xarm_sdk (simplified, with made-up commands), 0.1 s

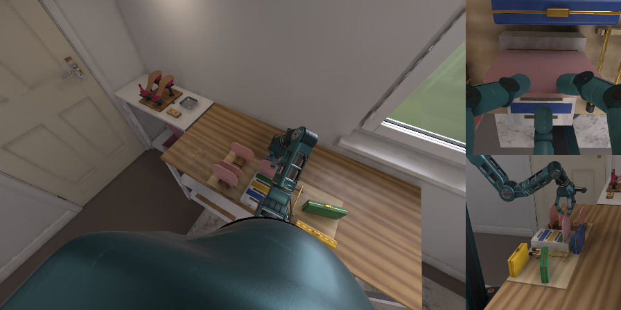R 552 44 958, -2 -2 -100, -55 -84 2, 29, tips 0 -23 153, 20 11 153, -19 11 152. Base. Camera 94 32 1620, 50 26 -83, 45 -89 0
arm.set_servo_cartesian([552.0, 43.8, 957.6, 178.8, 0.3, -33.1])
arm.set_gripper_position(166)
arm.move_thumb(0.0, -22.8, 152.8)
arm.move_index(19.8, 11.4, 152.7)
arm.move_middle(-19.5, 11.2, 152.3)
base.move(0.0, 0.0, 0.0)

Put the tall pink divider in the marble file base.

arm.set_servo_cartesian([540.5, 61.5, 970.5, 178.7, 0.4, -33.1])
arm.set_gripper_position(163)
arm.move_thumb(0.0, -23.0, 153.1)
arm.move_index(20.1, 11.8, 153.0)
arm.move_middle(-19.3, 11.8, 152.4)
base.move(-0.1, 0.0, 0.0)
